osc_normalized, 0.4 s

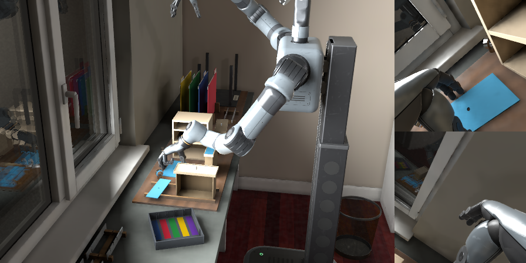R 553 -248 647, 0 0 -100, 100 0 0, 96, tips 17 -13 122, 29 106 123, 6 107 125, -18 107 121. L 554 34 25, 1 -1 -100, -100 8 -1, 71, tips 17 -3 124, 28 -90 125, 6 -90 124, -13 -40 66. Base. Camera 99 1905 967, 17 -91 -37, -98 -18 1

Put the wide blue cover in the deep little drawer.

[0.000, 0.000, 0.000, 0.000, 0.000, 0.000, -1.00, 0.000, 0.000, 0.000, 0.000, 0.000, 0.000, 0.000, 0.000, 0.000, 0.000, 0.000, 0.000, 0.000, 0.001, -0.003, 0.000, 0.000, 0.000, -0.05, -0.001, -0.024, 0.000, -0.002, 0.037, 0.000, 0.000, 0.033, -0.001, 0.000, 0.000, 0.000, 0.000, 0.000, 0.000]
